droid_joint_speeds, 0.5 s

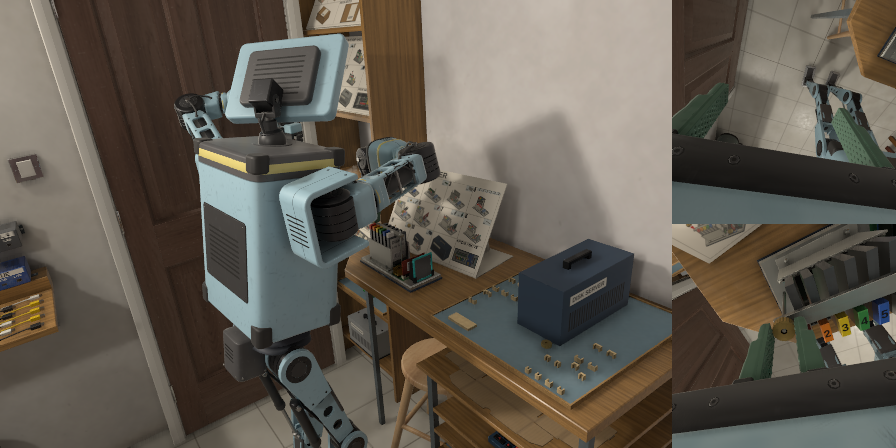R joints 104 -6 -100 76 -82 80 -83, 416 106 158, -1 1 -100, -27 -96 -1, 23. L joints 13 118 11 119 121 -88 31, 312 410 348, 0 0 -100, 0 -100 0, 110. Torso joints 508. Base. Camera -553 -1092 791, 52 76 -39, 80 -60 -12

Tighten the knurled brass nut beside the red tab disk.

[0.07, -0.02, -0.10, 0.00, 0.10, -0.07, 2.01, 0.86, 0.00, 0.00, 0.00, 0.00, 0.00, 0.00, 0.00, 0.00, 0.000, 0.000, 0.000, 0.000]
